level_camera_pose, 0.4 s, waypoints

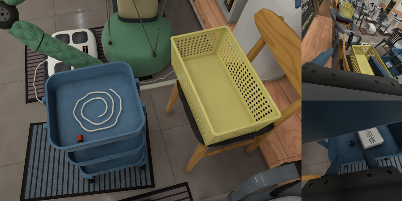R -166 1182 579, 17 72 -67, -97 0 -26, 66. L 593 580 696, -10 43 -90, -99 -9 7, 110. Camera 1471, 2 88 47, 100 -2 0
R458795395517572433403500474066 L648645424490543410401491507110

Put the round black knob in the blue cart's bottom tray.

R455780407517572433403500474104 L648645424490543410401492507110
